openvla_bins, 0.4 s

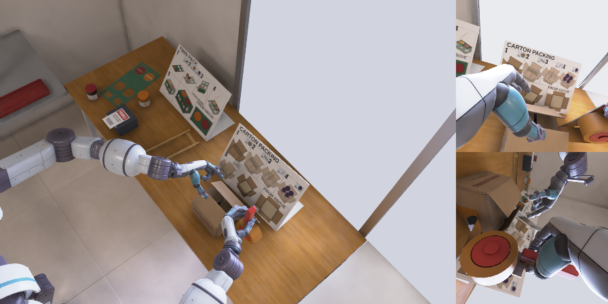R 80 259 1697, 71 -30 64, -61 -72 33, 16, tips 22 39 153, 30 75 154, 6 75 154. L -65 140 1821, 60 72 36, -54 69 -48, 64, tips 21 -1 153, 21 -116 155, 9 -55 93. Base. Camera 1828, 5 -54 -84

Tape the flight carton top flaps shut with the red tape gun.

128 128 128 128 128 128 2 128 128 128 128 128 128 128 128 128 127 128 130 128 128 128 137 128 128 128 128 128 128 128 128 128 128 128 128
